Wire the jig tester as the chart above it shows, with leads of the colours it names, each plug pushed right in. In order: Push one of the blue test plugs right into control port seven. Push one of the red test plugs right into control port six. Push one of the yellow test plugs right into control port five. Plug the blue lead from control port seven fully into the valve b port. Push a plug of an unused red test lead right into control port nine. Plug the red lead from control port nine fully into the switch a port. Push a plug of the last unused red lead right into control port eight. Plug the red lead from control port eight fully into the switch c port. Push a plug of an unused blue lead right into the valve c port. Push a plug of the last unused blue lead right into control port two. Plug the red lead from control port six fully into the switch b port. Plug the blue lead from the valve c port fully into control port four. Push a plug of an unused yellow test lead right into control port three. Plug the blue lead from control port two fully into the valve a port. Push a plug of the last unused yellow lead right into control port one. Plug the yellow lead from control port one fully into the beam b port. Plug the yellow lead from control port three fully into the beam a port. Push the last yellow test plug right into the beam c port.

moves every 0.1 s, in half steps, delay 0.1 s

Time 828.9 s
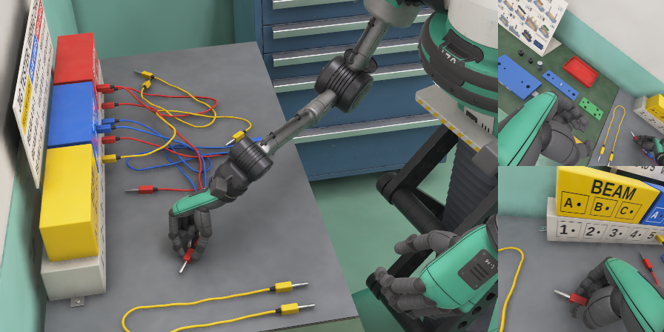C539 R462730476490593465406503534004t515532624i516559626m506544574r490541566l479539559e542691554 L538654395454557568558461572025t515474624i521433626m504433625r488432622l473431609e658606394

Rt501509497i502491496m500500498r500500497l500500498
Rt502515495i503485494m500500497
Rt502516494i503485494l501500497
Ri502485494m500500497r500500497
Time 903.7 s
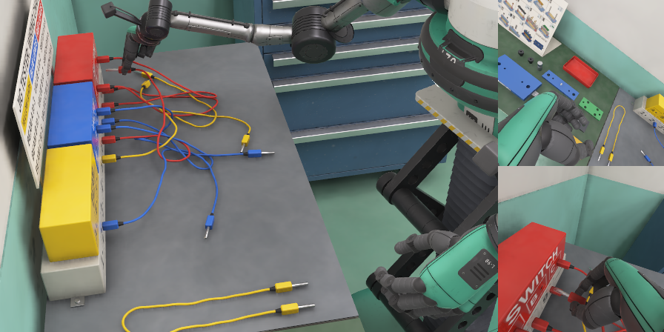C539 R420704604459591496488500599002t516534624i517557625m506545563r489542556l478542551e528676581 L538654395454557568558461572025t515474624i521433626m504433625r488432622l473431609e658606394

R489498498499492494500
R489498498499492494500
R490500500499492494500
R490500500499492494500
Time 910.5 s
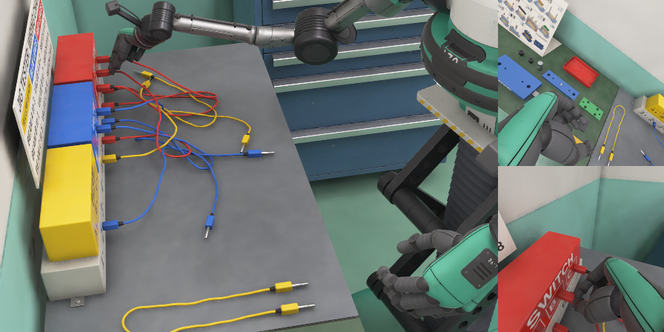C539 R412703603446583487479502598000t514540624i517553624m506544569r490541561l478540555e529677580 L539654395454557568558461572025t515474624i521433626m504433625r488432622l473431609e657606394

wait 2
R493500498t502506499i501496499
R504498499498500500500t501501500i500500499m500499501r500500501l501500501e511502510
R504500501t501493500i499507500m500499503r500500502l501500502
R506498501500500500500t501487501i499512501m500500505r500499505l501499503
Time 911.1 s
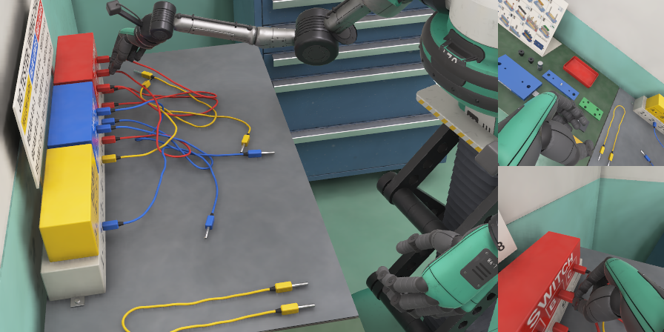C539 R413703603445583487479502598000t515541624i516554625m506544569r490541561l478540555e530677581 L538654395454557568558461572025t515474624i521433626m504433625r488432622l473431609e658606394

R521480501500496502500t500486500i498513501m500499503
R537464499500488500500i499511501m500500502r500500502l500500502
R551462490500468500500t500496500i500504500m500500501r500500501
R558474478500448500500i500501500l500500501
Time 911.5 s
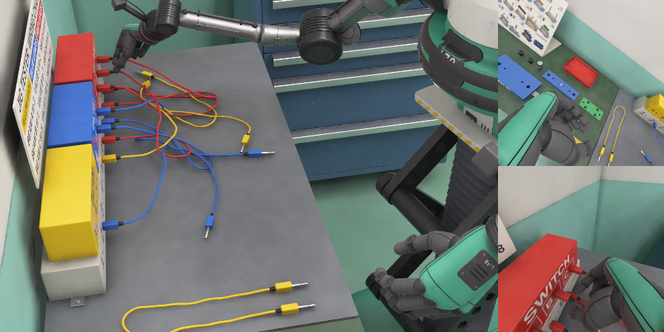C539 R416700603446583485476502597012t515528624i515566625m506543573r490540566l479539558e534679584 L538654395454557568558461572025t515474624i521433626m504433625r488432622l473431609e657606394

R562484468500436500500i500499500
R563490464500434500500
R560496461500434500500
R559498457500432500500
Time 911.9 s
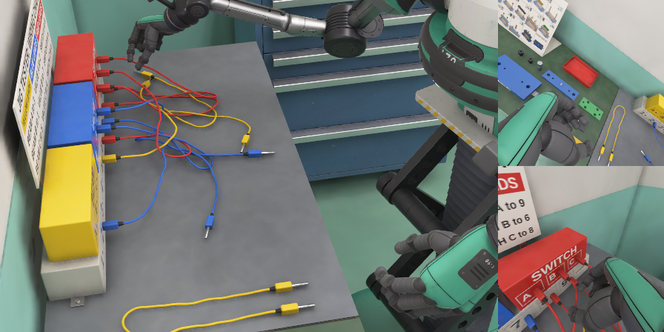C539 R429696596455583465440502580014t515526624i515567625m506544574r490540566l479539559e549681594 L538654395454557568558461572025t515474624i521433626m504433625r488432622l473431609e658606394

R557498455500432498500
R557500455500432498500
R555500456498432499500
R555500454498432499500
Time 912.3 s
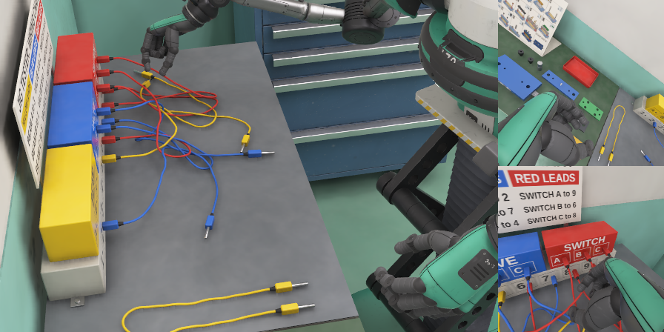C539 R443696585479583448408502540014t515526624i515567625m506544574r490540566l479539559e560677603 L538654395454557568558461572025t515474624i521433626m504433625r488432622l473431609e657606394

R557500453500434498500
R556502451500434500500
R556502451498432499500
R556500449498432499500
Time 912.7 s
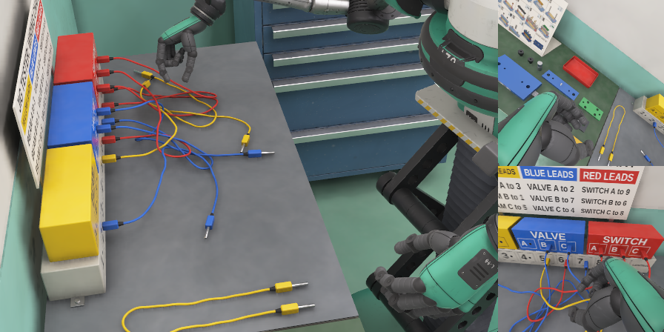C539 R454696576501583444400502501014t515526624i515567625m506544574r490540566l479539559e561674606 L538654395454557568558461572025t515474624i521433626m504433625r488432622l473431609e657606394

R556500449500432498500
R555504447500432498500
R556510449500432498500
R556518451500432498500
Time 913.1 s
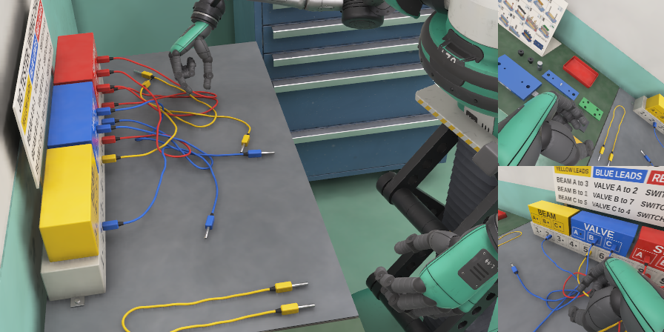C539 R466696566527583451411502455014t515526624i515567625m506544574r490540566l479539559e557672607 L538654395454557568558461572025t515474624i521433626m504433625r488432622l473431609e658606394

R555532456500432498500
R550544461500432498500
R544556469500432498500
R536564477500432500500
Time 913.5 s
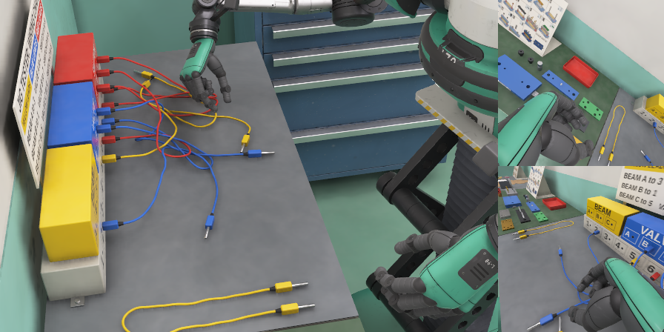C539 R478702558546583468441503420014t515526624i515567625m506544574r490540566l479539559e551671606 L538654395454557568558461572025t515474624i521433626m504433625r488432622l473431609e658606394

R529570485500434500500
R524572490500438500500
R521566493500450500500
R517554496500468500500
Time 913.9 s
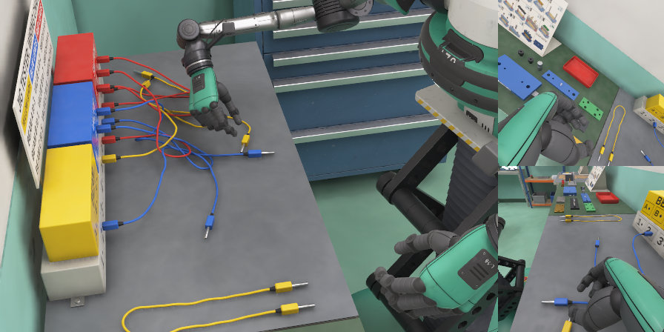C539 R485718556556582495487502401014t515526624i515567625m506544574r490540566l479539559e539672598 L538654395454557568558461572025t515474624i521433626m504433625r488432622l473431609e658606394

R512532497500484500500
hold
hold
hold
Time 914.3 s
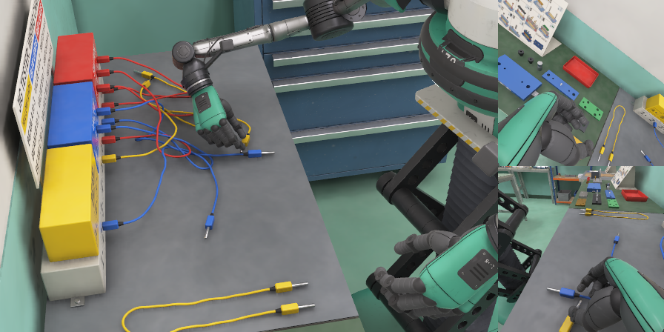C539 R487724556557582501498502400014t515526624i515567625m506544574r490540566l479539559e537673596 L538654395454557568558461572025t515474624i521433626m504433625r488432622l473431609e658606394

R502500500500500502500
R505500497501498504500
R509500494499498506500
R511500493499498506500
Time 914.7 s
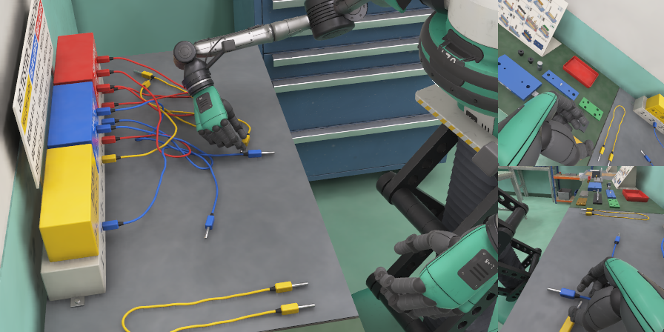C539 R487724555555583502499503400014t515526624i515567625m506544574r490540566l479539559e538673597 L538654395454557568558461572025t515474624i521433626m504433625r488432622l473431609e658606394

R511500493499498506500
R509502494499498506500
R509502494499496506500
R509502494499496504500
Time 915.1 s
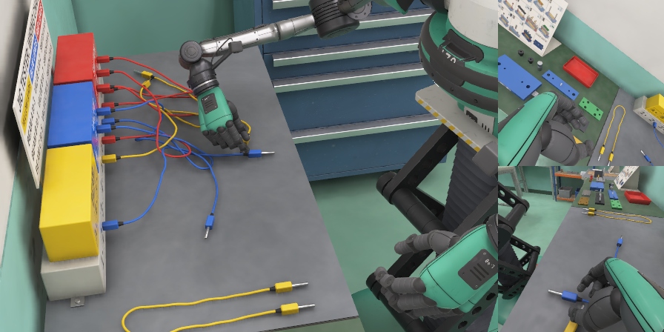C539 R489724554551586502500502400014t515526624i515567625m506544574r490540566l479539559e541673598 L538654395454557568558461572025t515474624i521433626m504433625r488432622l473431609e658606394

R509500494499496504500
R511502493499498506500
R511504495501498506500
R509506496501498506500
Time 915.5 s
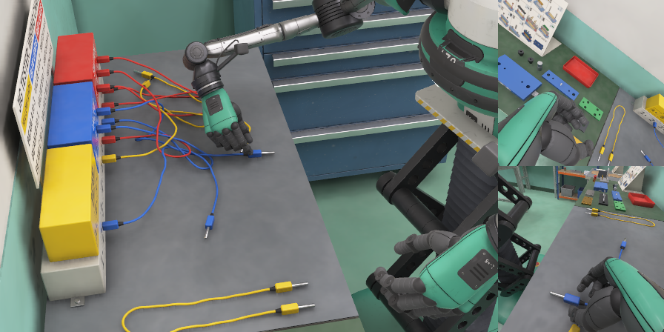C539 R491725553548588503502502400014t515526624i515567625m506544574r490540566l479539559e543673600 L538654395454557568558461572025t515474624i521433626m504433625r488432622l473431609e658606394

R508506498499496506500
R506508499499496506500
R506508501499496506500
R506510501499498506500
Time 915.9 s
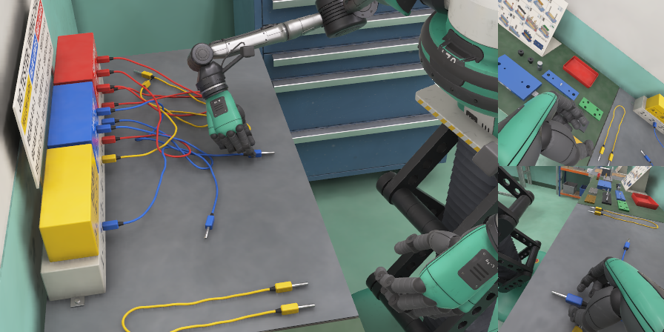C539 R492726552544590505505503400014t515526624i515567625m506544574r490540566l479539559e545673601 L538654395454557568558461572025t515474624i521433626m504433625r488432622l473431609e658606394

R504510501499498506500
R502510501
R502510500500498502500
R502510500
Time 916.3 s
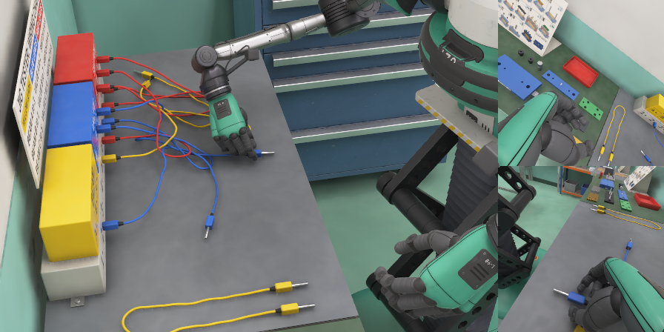C539 R493729552541591505506503400014t515526624i515567625m506544574r490540566l479539559e546673601 L538654395454557568558461572025t515474624i521433626m504433625r488432622l473431609e658606394

R500512500
R500500500
R500498502
Ri499501500
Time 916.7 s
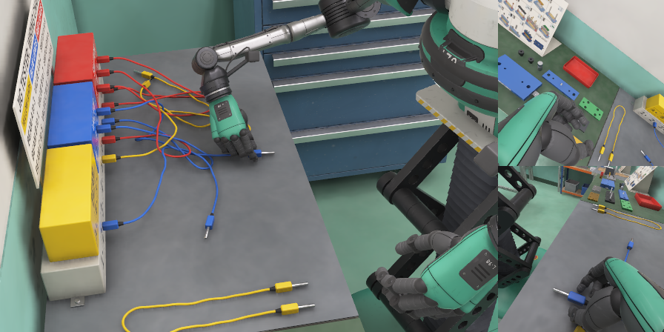C539 R493729552540591505507503400014t515526624i515567625m506544574r490540566l479539559e546674601 L538654395454557568558461572025t515474624i521433626m504433625r488432622l473431609e658606394

hold
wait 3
R500498500t500503500i500498500
Rt499505500i500496500
hold
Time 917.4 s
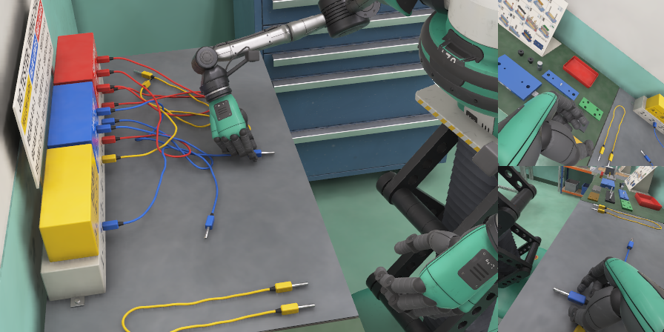C539 R493729552540591505507503400013t515528624i515566625m506544574r490540566l479539559e546674601 L538654395454557568558461572025t515474624i521433626m504433625r488432622l473431609e658606394

Rt500504500i501496500
Rt500504500i500496500
Rt500504500i500496500
Rt500504500i500496500
